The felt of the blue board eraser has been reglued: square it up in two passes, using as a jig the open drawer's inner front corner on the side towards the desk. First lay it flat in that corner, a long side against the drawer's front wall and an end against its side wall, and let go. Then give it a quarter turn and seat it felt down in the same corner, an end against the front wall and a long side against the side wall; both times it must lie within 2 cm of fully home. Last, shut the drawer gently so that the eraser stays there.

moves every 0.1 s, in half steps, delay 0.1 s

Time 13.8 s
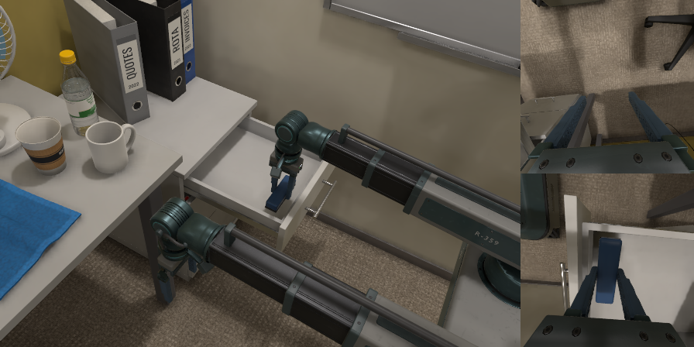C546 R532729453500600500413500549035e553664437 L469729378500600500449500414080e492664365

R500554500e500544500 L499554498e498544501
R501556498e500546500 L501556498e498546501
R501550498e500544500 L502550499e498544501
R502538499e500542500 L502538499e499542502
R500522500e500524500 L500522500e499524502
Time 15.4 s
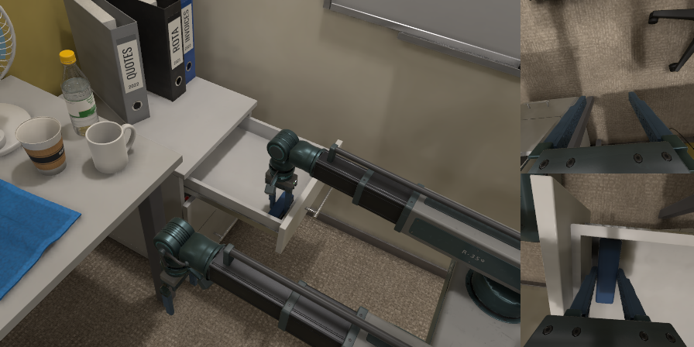C546 R533743450507600496413508549035e549680438 L469743378500600500449500414080e492680365

R499496498500500500510
R500496500500500500506
hold
hold
L502496499
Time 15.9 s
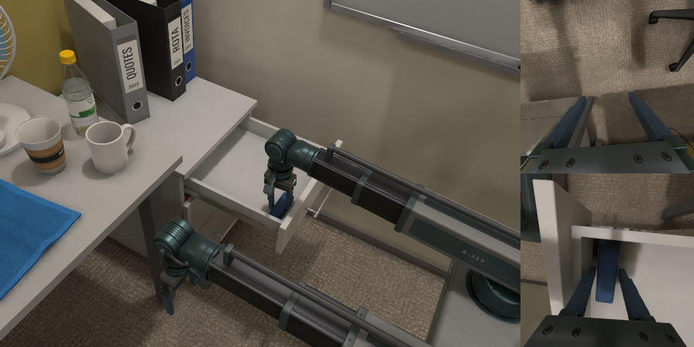C546 R533743450509599495413511549045e548680438 L469743378500600500449500414080e492680365

hold
R502496499
hold
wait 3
R500492500 L500492500
R500480500e500484500 L500480500e499484502
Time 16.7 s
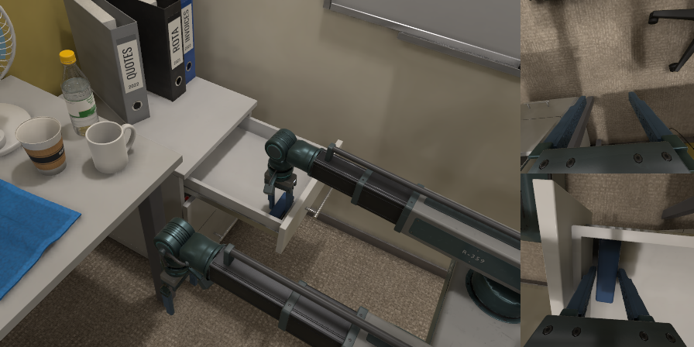C546 R533743450509599495413511549041e548680438 L469743378500600500449500414080e492680365

R502468499e502472499 L502468499e498472501
R502466499e502470499 L502466499e498470501
R502478499e500482500 L500478500e498482501
hold
hold
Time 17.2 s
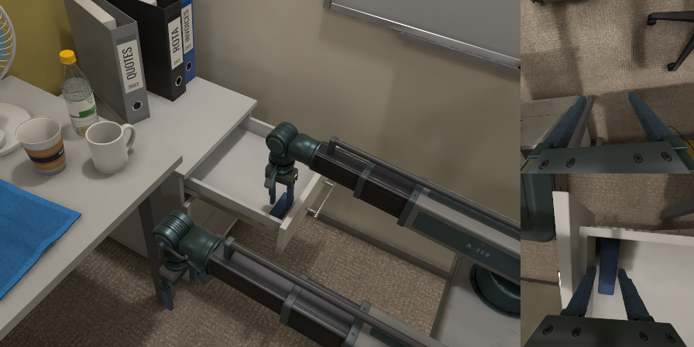C546 R533737450509599495413511549041e548674438 L469737378500600500449500414080e492674365

L501498498
hold
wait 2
R499498498 L500498500
R499500498 L500500500
R500504500 L502504499
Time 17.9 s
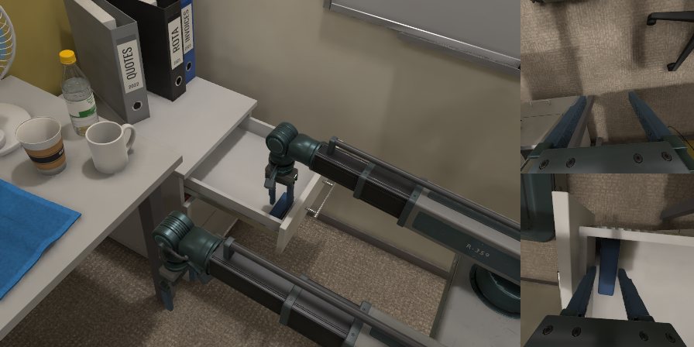C546 R533737450509599495413511549041e548675438 L469738378500600500449500414080e492675365

R502504499 L502504499
R502506499 L502504499
R502506499 L500506500
R500506500 L500506500
R500506500 L500506500
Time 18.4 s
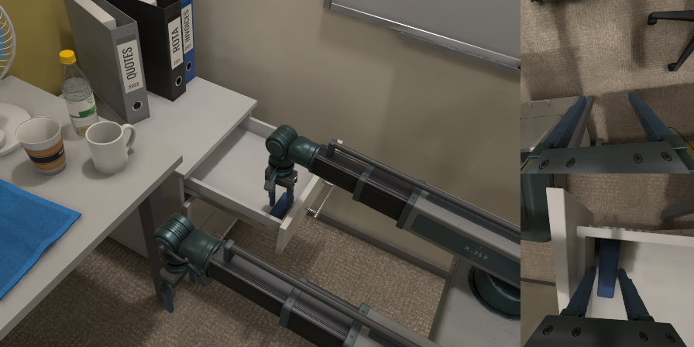C546 R533740450509599495413511549041e548677438 L469740378500600500449500414080e492677365

R500506500 L502506499
R502506499 L502506499
R502504499 L502504499
R500502500
R500500500 L500500500
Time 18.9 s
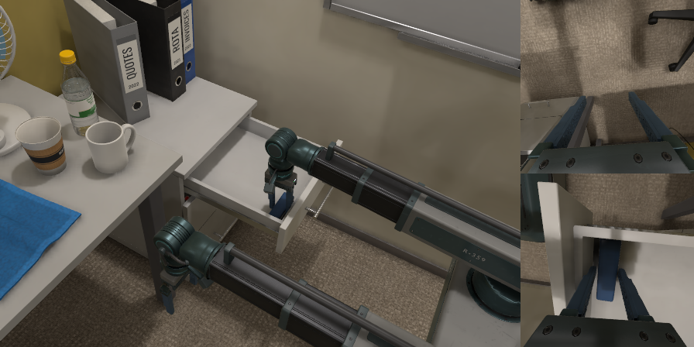C546 R533742450509599495413511549041e548679438 L469742378500600500449500414080e492679365

hold
hold
hold
R500498500502500506500
R498498501505500511500
R498498501508500512500
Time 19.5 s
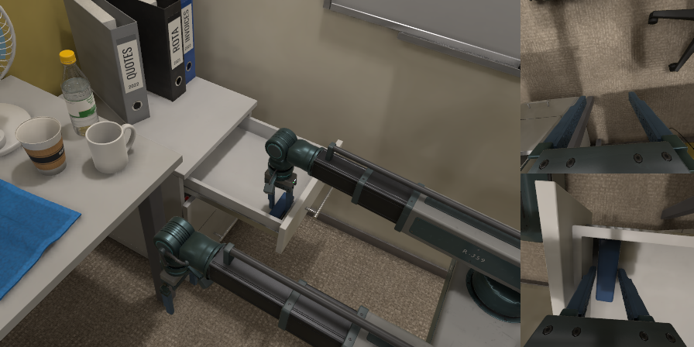C546 R533742450508600495413509549041e549679438 L469742378500600500449500414080e492679365

R496498501508500512500
R498498501505500509500
hold
hold
R500498500500500500460
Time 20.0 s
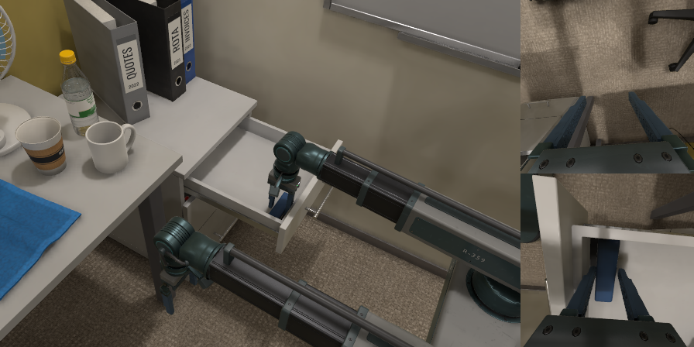C546 R532742451500600500413500549041e553679435 L469742378500600500449500414080e492679365

hold
hold
hold
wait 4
R499496502500492500500
R496496507500484500500
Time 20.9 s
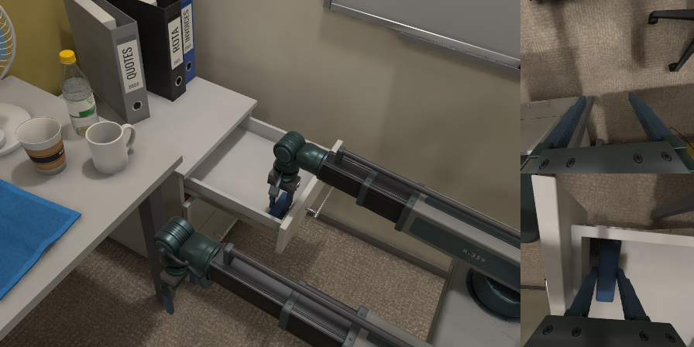C546 R532742451500600500413500549035e553679435 L469742378500600500449500414080e492679365

R493496510500476500500
R491498513500468500500
R491498513500464500500
R491498511500464500500
R490498509500464500500
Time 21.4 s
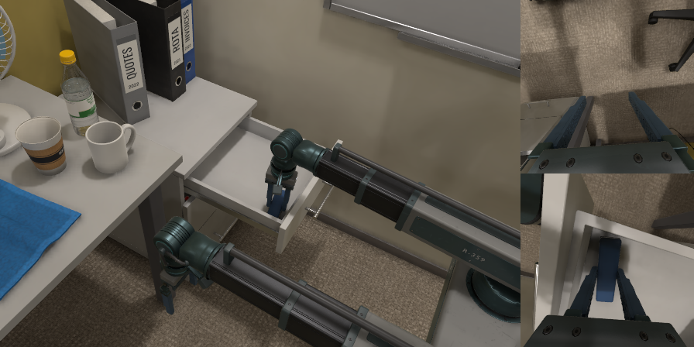C546 R530742453500600500404500528035e551679438 L469742378500600500449500414080e492679365

R490498509500464500500
R490498507500462500500
R489498505500462500500
R490498503500464500500
R492498500502464499500
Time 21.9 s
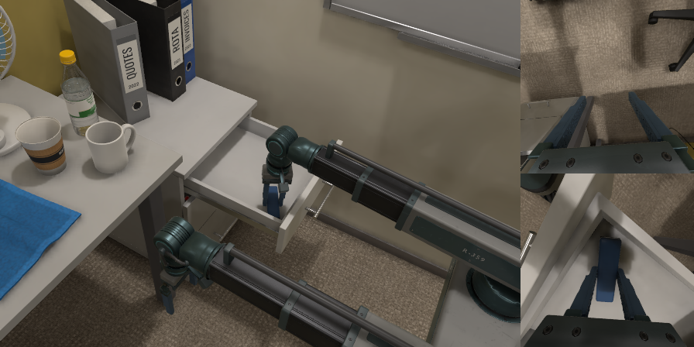C546 R527742456500600500400499493035e548679441 L469742378500600500449500414080e492679365

R491498498502464499500
R491498498502464499500
R493498496500464500500
R494498493500464500500
R493498492502464499500
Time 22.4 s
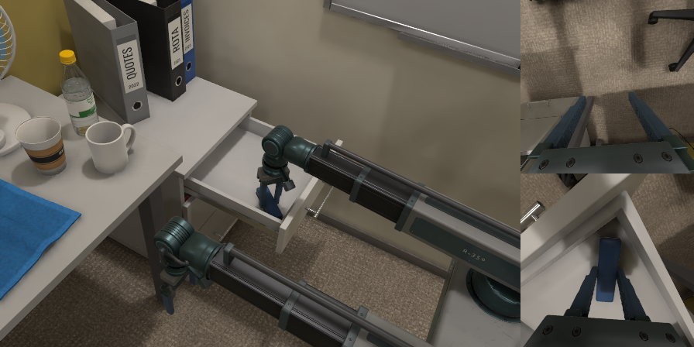C546 R525742456500600500408500461035e546679441 L469742378500600500449500414080e492679365

R495498489502464499500
R495498489500462500500
R497498488500462500500
R497498484500464500500
R499498484502464499500
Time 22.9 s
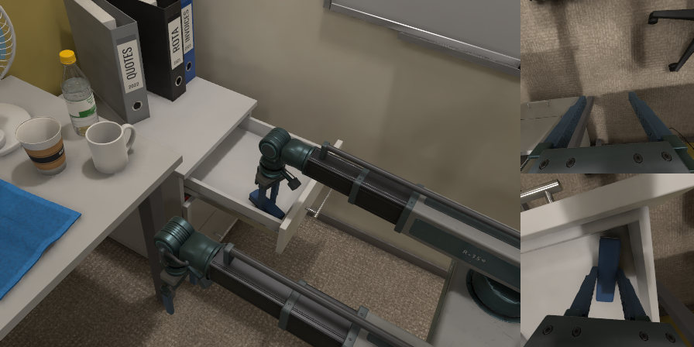C546 R523742453500600500426500432035e544679438 L469742378500600500449500414080e492679365

R499498484500466500500
R500498485500470500500
R500498487500478500500
R500498492500486500500
R501498496500492500500
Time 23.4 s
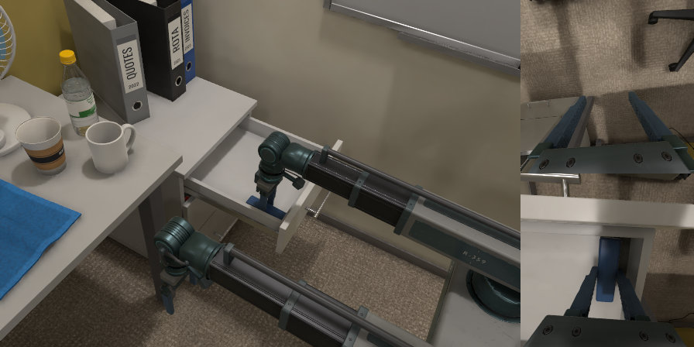C546 R523742449500600500448500414035e544679435 L469742378500600500449500414080e492679365

hold
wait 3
R501498498
R501498496500502500500
R500498494500504500500
R498498494500504500510
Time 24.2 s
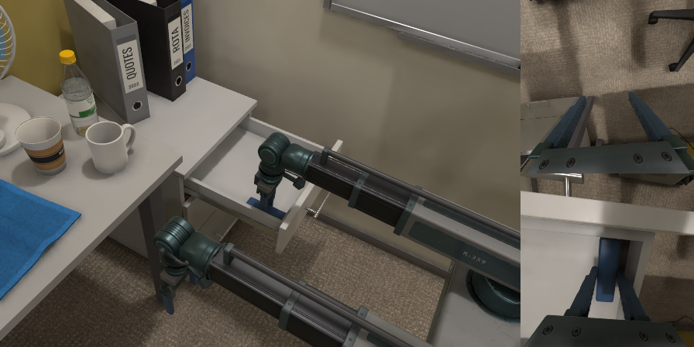C546 R523742448500600499451500413035e544679434 L469742378500600500449500414080e492679365

R499498496502502499505
hold
R502498499
hold
hold
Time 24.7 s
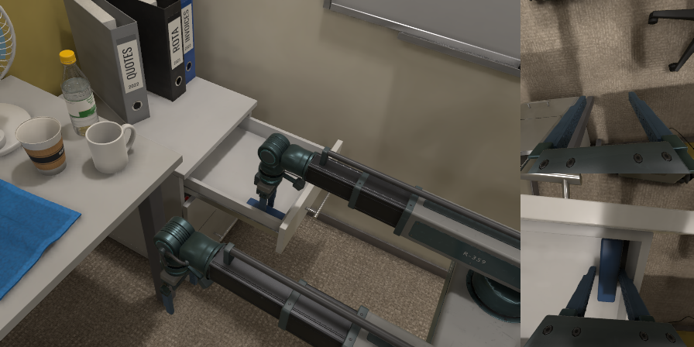C546 R523742448500600500450500413043e544679434 L469742378500600500449500414080e492679365

hold
hold
hold
R499492498 L502492499
R499480498e500484500 L502480499e499484502
R499464498e500468500 L502464499e499468502
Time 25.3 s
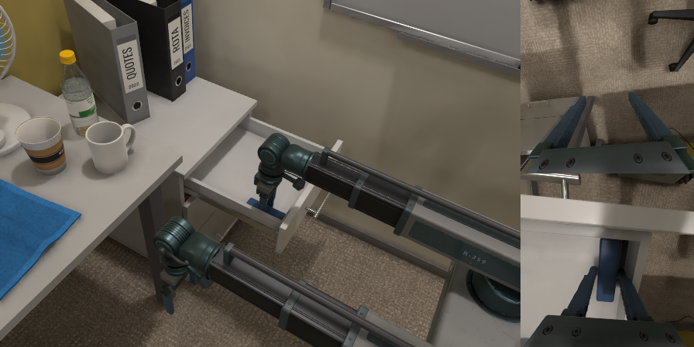C546 R522742448500600500450500413039e544679434 L469742378500600500449500414080e492679365

R499448498e502458499 L500448500e496458501
R501438498e502454499 L500438500e496454501
R502440499e502454501 L499440498e496454501
R502440499e502456501 L501440498e498456501
R500440500e501454502 L502440499e499454502
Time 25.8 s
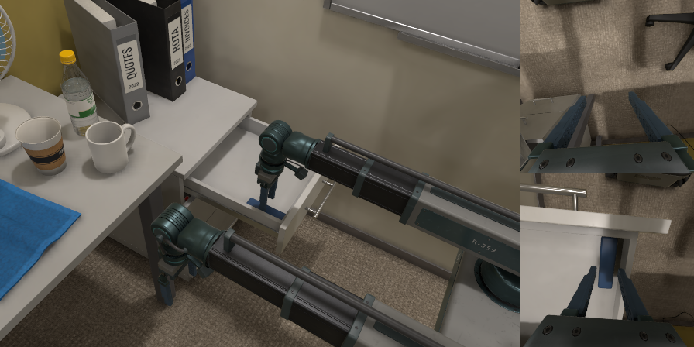C546 R522730447500600500450500413040e544668433 L469730378500600500449500414080e492668365

R500450500e501454502 L502448499e499454502
R500466500e501470502 L500466500e497470503
hold
hold
hold
